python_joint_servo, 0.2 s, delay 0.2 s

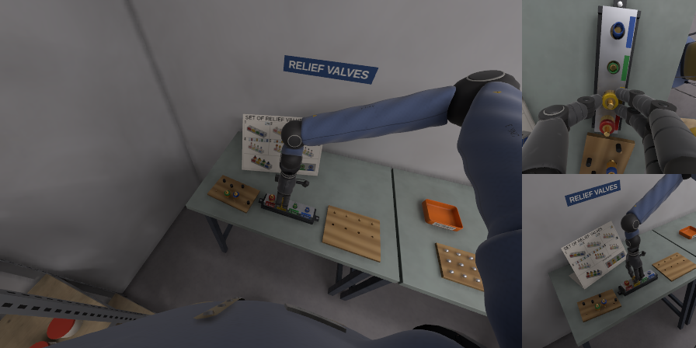R joints 89 24 -113 113 -68 -10 8, 616 -40 77, 0 1 -100, -98 20 0, 19, tips 0 -22 176, 15 20 178, -15 20 178. Torso joints 863. Base. Camera 134 5 824, 63 8 -77, 12 -99 0
arm.servo_j([1.556, 0.427, -1.974, 1.977, -1.193, -0.178, 0.146])
arm.gripper.move(0.019)
arm.move_thumb(0.000, -0.022, 0.176)
arm.move_index(0.015, 0.020, 0.178)
arm.move_middle(-0.015, 0.020, 0.178)
torso.move(0.863)
base.move(0.000, 0.000, 0.000)

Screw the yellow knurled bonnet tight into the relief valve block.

arm.servo_j([1.505, 0.444, -1.906, 1.974, -1.260, -0.204, 0.919])
arm.gripper.move(0.004)
arm.move_thumb(0.000, -0.012, 0.173)
arm.move_index(0.015, 0.013, 0.175)
arm.move_middle(-0.015, 0.012, 0.176)
torso.move(0.864)
